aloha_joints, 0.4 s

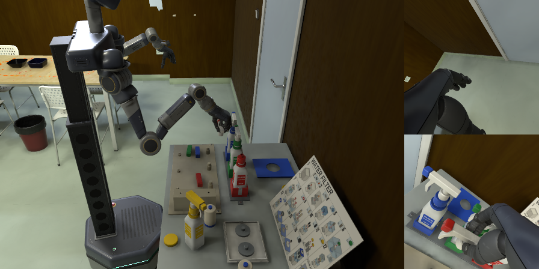R joints 37 30 -38 104 10 -91 21, 525 -247 235, 1 4 -100, 98 -22 0, 10, tips 16 34 125, 24 58 125, 6 60 126, -10 42 56, -22 42 51. L joints 94 65 -69 107 46 -86 37, 412 500 313, 0 0 -100, -79 -62 0, 96, tips 15 12 123, 21 -106 124, 4 -106 125, -13 -107 122, -28 -104 102. Torso joints 667. Base. Camera 104 -1419 986, 23 82 -53, 96 -27 0
[1.633, 1.140, -1.212, 1.860, 0.805, -1.505, 0.653, 1.00, 0.015, 0.012, 0.123, 0.021, -0.106, 0.124, 0.004, -0.106, 0.125, -0.013, -0.107, 0.122, -0.028, -0.104, 0.102, 0.640, 0.520, -0.672, 1.814, 0.175, -1.582, 0.367, 0.10, 0.016, 0.034, 0.125, 0.024, 0.058, 0.125, 0.006, 0.060, 0.126, -0.010, 0.042, 0.056, -0.022, 0.042, 0.051, 0.667, 0.000, 0.000, 0.000]

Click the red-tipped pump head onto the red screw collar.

[1.634, 1.139, -1.212, 1.860, 0.805, -1.505, 0.653, 1.00, 0.015, 0.012, 0.123, 0.021, -0.106, 0.124, 0.004, -0.106, 0.125, -0.013, -0.107, 0.122, -0.028, -0.104, 0.102, 0.763, 0.706, -0.552, 1.719, 0.395, -1.645, 0.201, 0.00, 0.017, 0.047, 0.120, 0.023, 0.053, 0.124, 0.006, 0.051, 0.122, -0.011, 0.043, 0.056, -0.021, 0.041, 0.052, 0.667, 0.000, 0.000, 0.000]
